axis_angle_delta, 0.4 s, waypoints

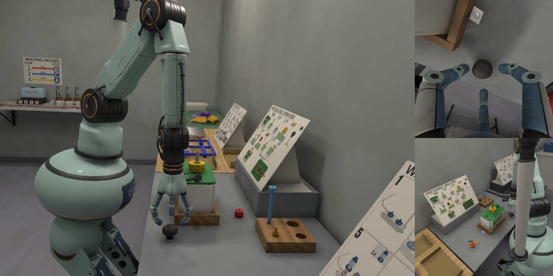R 243 -184 819, 0 0 -100, 12 -99 0, 62, tips 0 -39 147, 34 19 147, -34 19 147. Base. Camera 364 -1064 1278, -3 97 -22, 100 4 5

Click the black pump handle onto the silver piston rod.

position: -0.1 0.2 -3.7; rotation: 0.04 -1.00 -0.01 0.6; gripper: 6.2; thumb: 0.0 0.0 0.0; index: 0.0 0.0 0.0; middle: 0.0 0.0 0.1
